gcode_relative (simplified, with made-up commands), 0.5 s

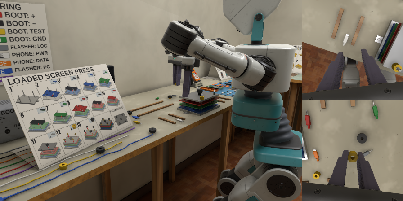R 496 -206 99, 2 0 -100, 85 -53 2, 20. L 333 124 132, 7 0 -100, 16 -99 1, 40. Base. Camera 41 1080 390, 42 -86 -28, -90 -44 -1

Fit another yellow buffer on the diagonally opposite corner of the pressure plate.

T1 G91 G1 X-115.7 Y47.7 Z31.3 A0.0 B0.2 C-6.3 S16.2
T2 G91 G1 X48.9 Y135.6 Z-11.3 A0.8 B-4.6 C4.7 S40.2
